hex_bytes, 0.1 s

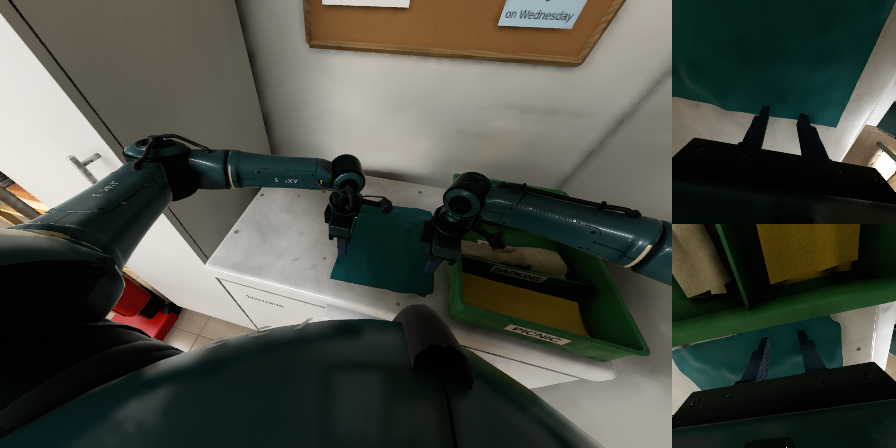R 225 474 299, 1 100 1, -28 1 -96, 38. L 22 477 353, 1 100 -1, -27 0 -96, 39. Base. Camera 509, 0 75 66, 100 0 0

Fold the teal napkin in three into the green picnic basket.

8127D88377FB7F27F3A838097F0836800800800A61800800800
